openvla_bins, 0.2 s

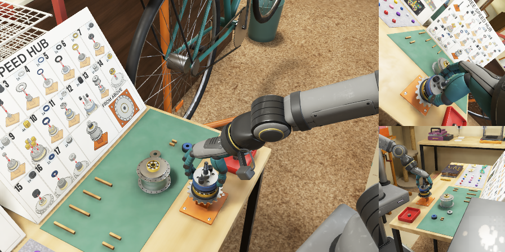R 32 103 826, -1 74 67, -90 -30 32, 47, tips 13 8 105, 21 67 105, 5 68 105. Camera 722, 1 -74 -68

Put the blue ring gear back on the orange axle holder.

128 129 129 128 128 128 101 128 128 128 128 128 128 128 128 128
